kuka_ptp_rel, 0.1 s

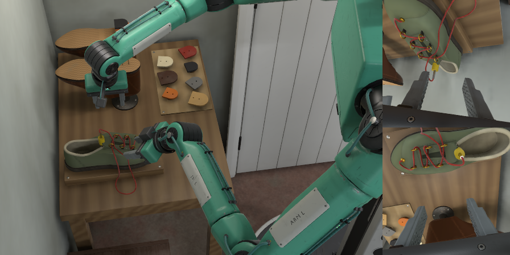R joints 70 15 -80 62 62 -89 123, 724 -122 231, 5 -16 -99, 97 23 1, 60. L joints 38 23 -65 98 9 -59 49, 638 6 196, 69 -28 -66, 38 93 0, 50. Torso joints 851. Base. Camera 414 937 1450, 5 -63 -78, -100 -8 0

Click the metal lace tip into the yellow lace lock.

R: PTP_REL {A1 -0.07, A2 0.36, A3 0.08, A4 0.47, A5 -0.01, A6 -0.10, A7 0.07}
L: PTP_REL {A1 -0.04, A2 0.15, A3 0.04, A4 0.25, A5 0.04, A6 -0.10, A7 0.00}
